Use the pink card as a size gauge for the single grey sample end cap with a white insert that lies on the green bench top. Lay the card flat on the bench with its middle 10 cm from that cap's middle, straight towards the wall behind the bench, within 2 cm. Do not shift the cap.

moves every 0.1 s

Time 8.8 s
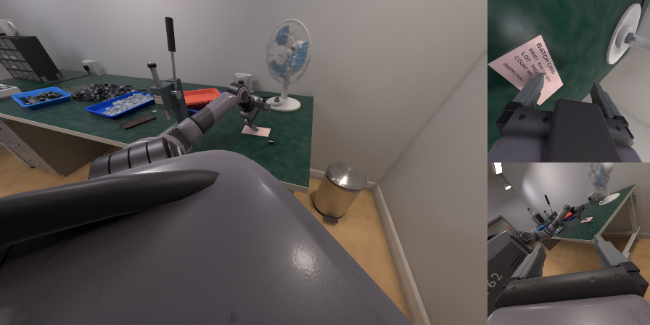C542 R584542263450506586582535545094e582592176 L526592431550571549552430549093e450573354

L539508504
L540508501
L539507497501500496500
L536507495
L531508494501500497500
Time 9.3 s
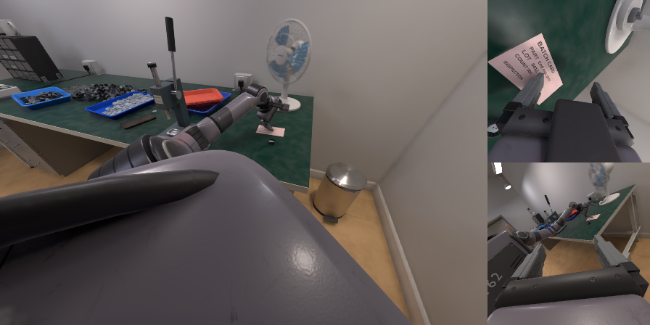C542 R584542263450506586582535545094e582592176 L543591431551570550551429548093e463573357

L523509495
L516509497
L511509498
hold
hold
L500499501500500499500
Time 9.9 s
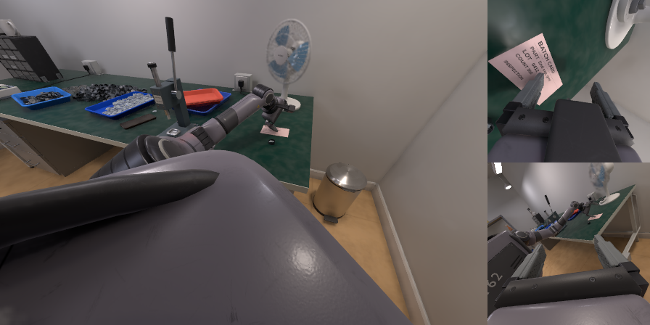C542 R584542263450506586582535545094e582592176 L547591430551570551551428547093e467573357

L500494500
L498481499500499499500
L496467497
L491457492
L486454486e488486504
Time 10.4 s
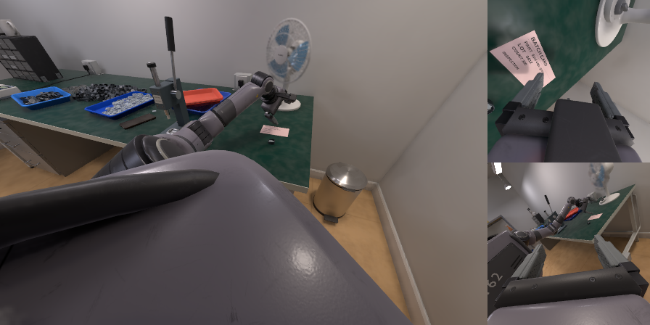C542 R584542262450506586582535545094e581592176 L545579428551570551551428548094e465568358

L481455482
L479462480
L481472482
L485482486
L492491493
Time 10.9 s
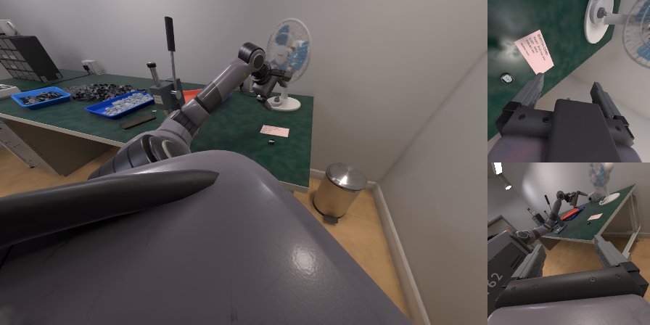C542 R584542262450506586582535545094e581592176 L535561418551570551551428548094e455562359

hold
L500500500
hold
hold
hold
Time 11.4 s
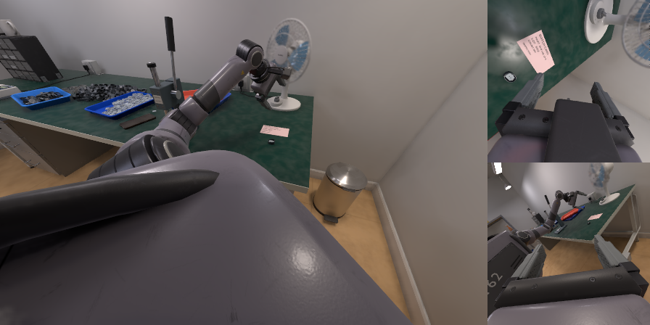C542 R584542262450506586582535545094e581592176 L535560418551570550551428548094e455561359

hold
hold
hold
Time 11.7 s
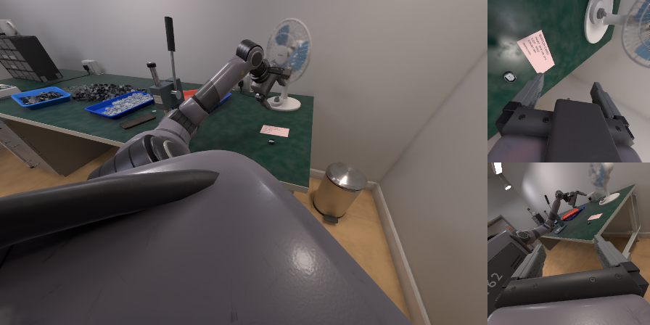C542 R584542262450506586582535545094e581592176 L535561418551570550551428548094e455561359

hold
L500500500
done
